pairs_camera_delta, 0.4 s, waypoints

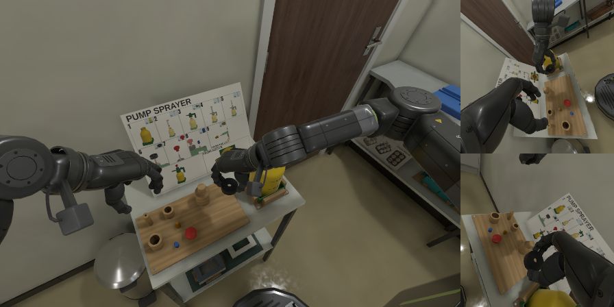R -2 85 605, -4 64 76, -90 -36 26, 38, tips 15 20 124, 24 73 126, 6 73 125, -9 41 57, -21 41 51. L -179 87 444, -3 65 76, -65 57 -50, 49, tips 15 -15 124, 24 -79 125, 6 -79 126, -10 -40 66, -22 -39 60. Base. Camera 703, 3 -64 -76

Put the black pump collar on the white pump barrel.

R: position x=+15 y=-75 z=-60 rotation rx=+0.7 ry=-9.9 rz=-12.0 grip=-15 thumb thumb_x=+1 thumb_y=+17 thumb_z=-4 index index_x=-1 index_y=-8 index_z=-2 middle middle_x=+0 middle_y=-7 middle_z=-2 ring ring_x=-1 ring_y=+2 ring_z=-1 little little_x=+0 little_y=+0 little_z=+0 | L: position x=+0 y=+0 z=+0 thumb thumb_x=+0 thumb_y=+0 thumb_z=+0 index index_x=+0 index_y=+0 index_z=+0 middle middle_x=+0 middle_y=+0 middle_z=-1 ring ring_x=+0 ring_y=+0 ring_z=-1 little little_x=+0 little_y=+0 little_z=+0 | base forward=+0 left=+0 turn_left=+0.0
